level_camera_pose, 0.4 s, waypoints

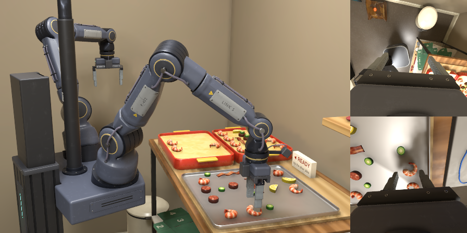R 235 539 1100, 0 100 0, 16 0 -99, 58. L -317 335 1908, 0 100 0, 95 0 31, 110. Base. Camera 601, 0 25 97, 100 0 0
R559635525500600500516500401058 L421584727500600500595500531110 B500500500

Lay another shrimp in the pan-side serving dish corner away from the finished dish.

R559636524499600500515500401058
